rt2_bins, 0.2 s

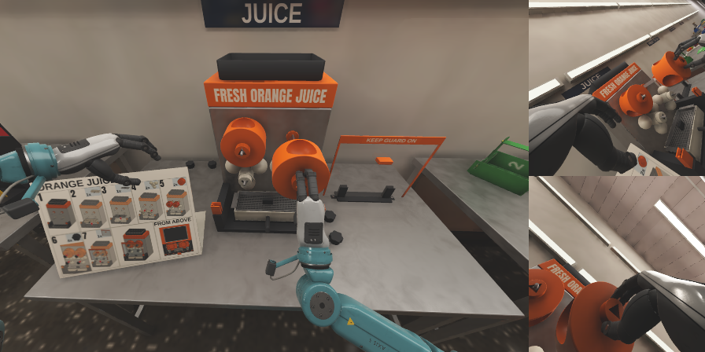R 477 -66 316, 100 2 -1, 1 0 100, 36, tips 15 22 124, 23 73 125, 5 73 124. L 488 303 343, 45 -35 -82, -65 49 -57, 56, tips 15 -11 124, 24 -82 125, 7 -82 125. Base. Head 3 39. Camera 165 4 595, 77 4 -63, 5 -100 0

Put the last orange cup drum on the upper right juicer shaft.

0 134 128 128 128 128 128 200 128 128 128 128 128 128 128 128 128 128 128 128 128 128 128 105 128 128 128 128 128 128 128 128 128 128 128 128 128 128
